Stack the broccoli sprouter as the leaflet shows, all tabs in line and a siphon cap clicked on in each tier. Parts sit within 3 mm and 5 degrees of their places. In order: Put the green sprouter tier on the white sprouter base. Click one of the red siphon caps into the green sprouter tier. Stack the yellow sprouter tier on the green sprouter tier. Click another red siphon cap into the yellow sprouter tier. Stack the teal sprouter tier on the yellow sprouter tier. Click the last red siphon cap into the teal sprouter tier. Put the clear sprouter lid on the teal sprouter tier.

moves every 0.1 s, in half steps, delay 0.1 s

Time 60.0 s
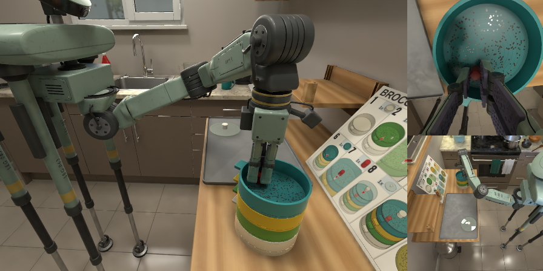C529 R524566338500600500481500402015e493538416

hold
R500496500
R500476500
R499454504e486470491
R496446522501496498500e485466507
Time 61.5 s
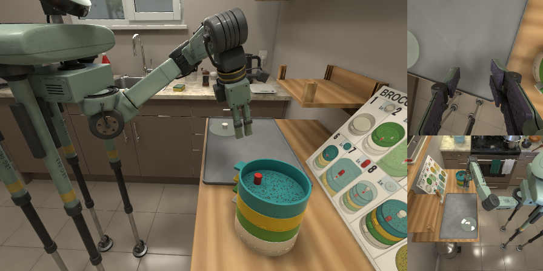C529 R521561384524594525523519405045e480526450

R490530607513474475500e451496574
R490530607512474472500e447498573
R490530607510474472500e444502569
R490530607510474472500e442506569
R489530604508476471500e440508564
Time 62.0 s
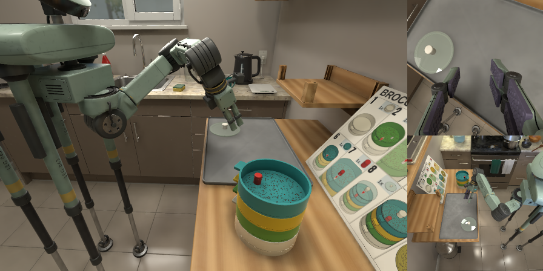C529 R519569412538583541549519415045e467525470

R489532604509476469500e438512561
R489532604509478469500e439520559
R489532604507478468500e442536562
R491530599504480470500
R493524580505484474500
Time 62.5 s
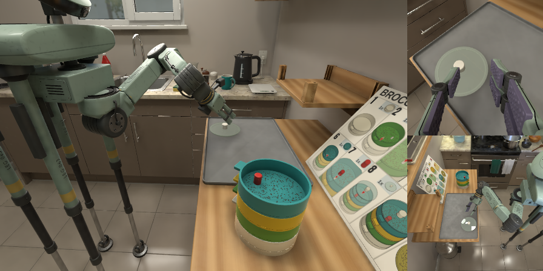C529 R516577439550567554569507428045e451531487

R493518561505490480500
R495510532501494490500
hold
hold
R501500498502500501500
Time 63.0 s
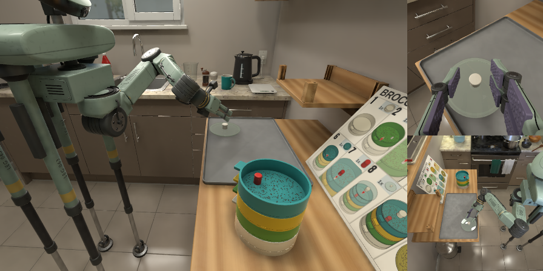C529 R515580450554560559574500433045e442535495

hold
R502502501
R505518504
R509534510
R509540510
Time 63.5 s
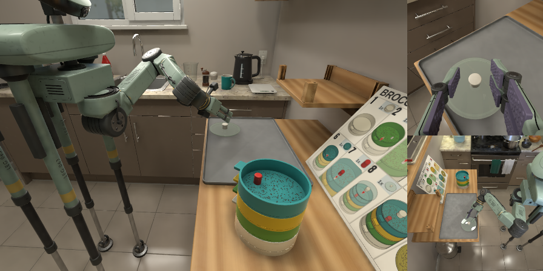C529 R516583450554560560574500433045e443536494

R509540510
R507532509
R504524506500500500460
R502512505500500500460
R502506501500500500460
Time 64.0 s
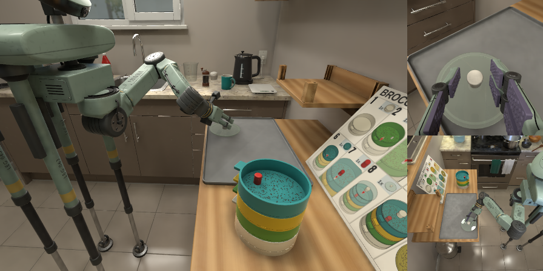C529 R518591453554560560574500433042e444540495

R500502500498500499461
R500500500
hold
R500498500
R500488500
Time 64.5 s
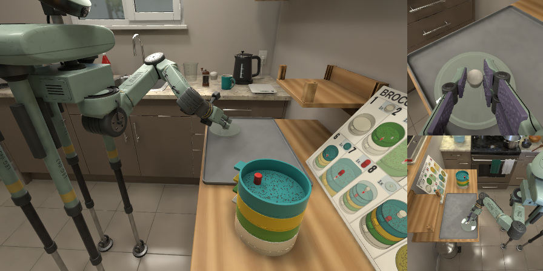C529 R518591453554560559574500433025e444540496

R500472500e491482497
R500456500
R500448500
R500450500
R500458500e496498501
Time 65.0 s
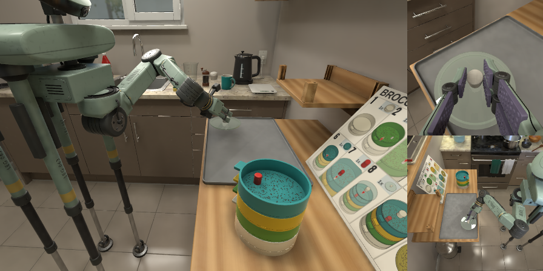C529 R518582453554560559574500433024e442537495

R500474500e501508503
hold
hold
R500500500
R499498496502502501500
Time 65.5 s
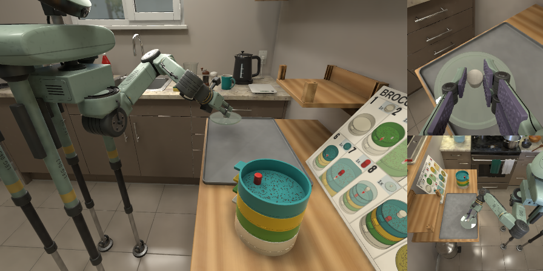C529 R518578453554560559574500433024e441537496

R502488475502508501500
R506476447500516500500
R508466418500524500500
R509462401500530500500
R510460393500532500500e544476465
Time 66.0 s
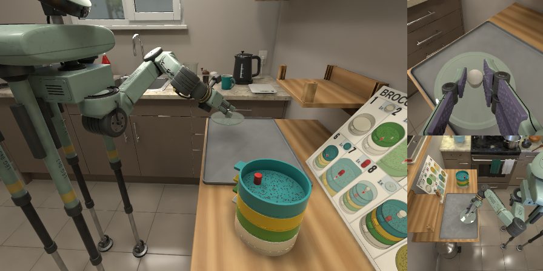C529 R519572440561560552565500424024e446535493

R511462389498532499500e546476461
R511464391498532499500e544478458
R512464388500534500500
R512464388500534500500
R512466388500534500500
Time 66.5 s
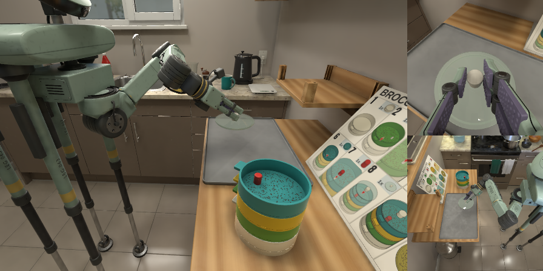C529 R521563412573560533540501409024e458529482

R512468388498534499500e564514450
R513470386499534497500e565518447
R513474386499534497500e553506445
R512474388501532498500e543498443
R513474386500534500500e556520437
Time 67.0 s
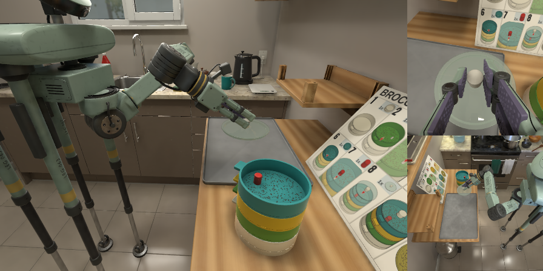C529 R524555382580560510512500401024e472529468

R514478386500534500500e554526436
R514482386498534499500
R512482388499532497500e542520434
R510486387499530497500e547530427
R511498389498524499500
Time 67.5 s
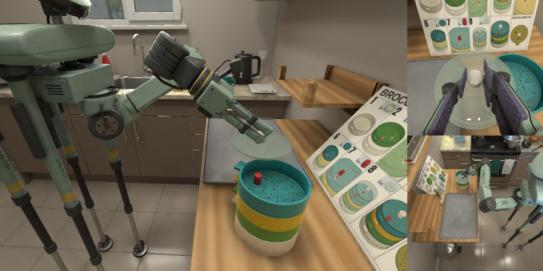C529 R527549352579560487483500401024e485533450

R512510405500516500500
R509520427
R504526457
R502530484
R501528498498502499500
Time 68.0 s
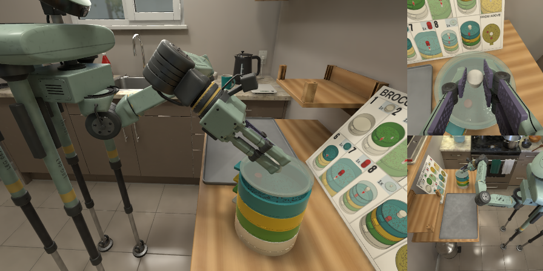C529 R529554333577560479474500404024e491537433

R501522503
R501514503
hold
hold
R502498501508498501500
R502486501513498500500
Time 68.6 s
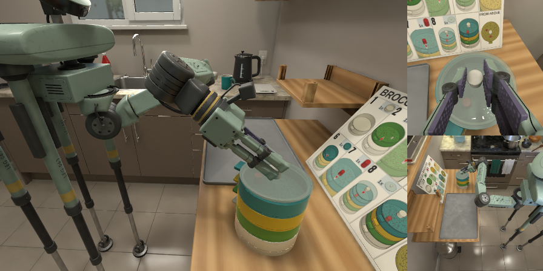C529 R529556333578559477473499404024e492539435

R502484501
hold
R500502500
R500510500
R498516499
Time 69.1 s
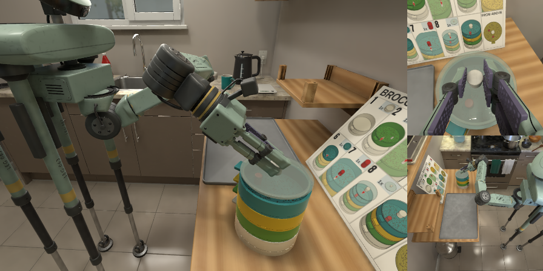C529 R529554333578560481474504404024e491537432

R500516500
R500512500
hold
hold
R502498501501500509500
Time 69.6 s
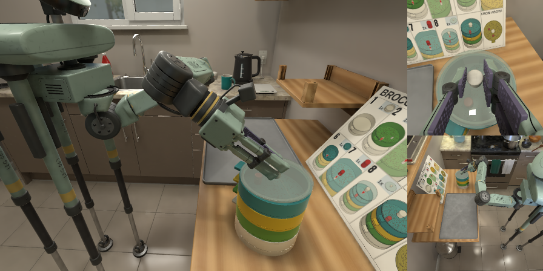C529 R529556333578559482474505404024e492537432

R502488501501500515500
R502484501500500511500
hold
R498502499
R500512500
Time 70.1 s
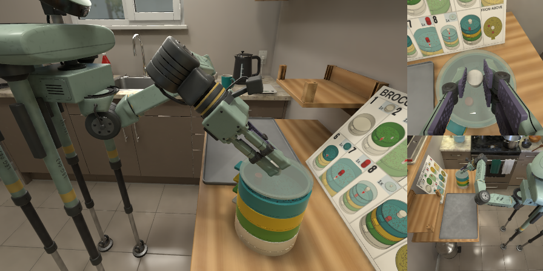C529 R529554333574565482473504404024e491537431

R500516500
R500514500
R500508500
hold
hold
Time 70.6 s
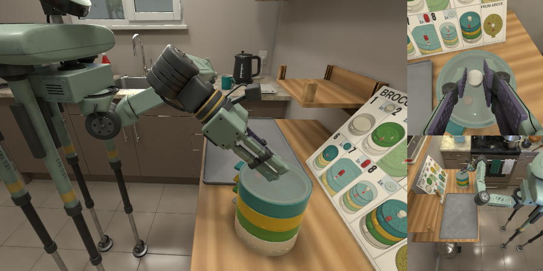C529 R529557333574564482473504404024e492538432

hold
R500500500500500500517
R500498500500500500521
hold
hold
hold
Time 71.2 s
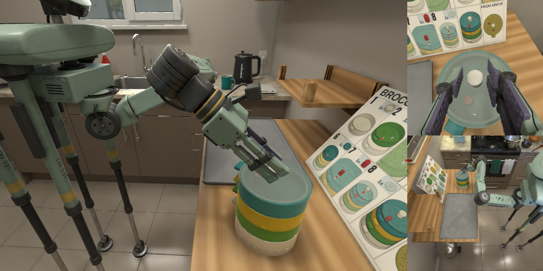C529 R529557333574565482473504404040e492538432

hold
hold
R498496499
R496480501e494486500
R489460502e490476499
R476444507e485470499
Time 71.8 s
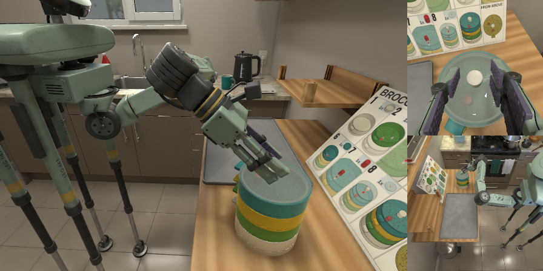C529 R528555333574564482473504404045e492537432

R463438510e484468498
R453438513e483466500
R449442514e483466500
R456454512
R468468508
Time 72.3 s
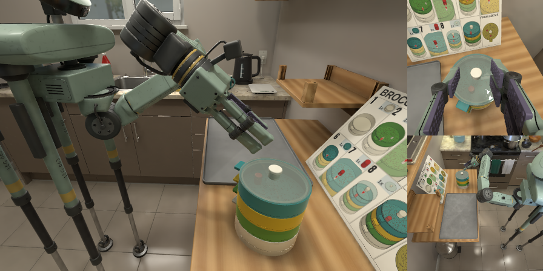C529 R519540336574564482473504404045e487529432

R484484503
hold
R500500500
hold
hold
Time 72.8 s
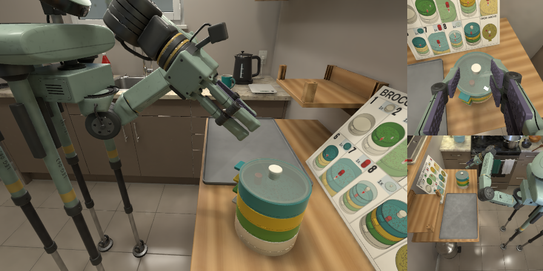C529 R514536337574564482473504404045e486526432

hold
hold
hold
hold
hold
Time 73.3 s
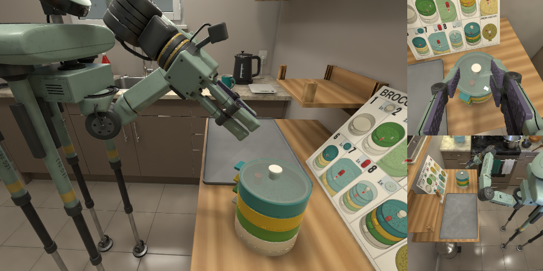C529 R514536337574564482473504404045e486526431

done
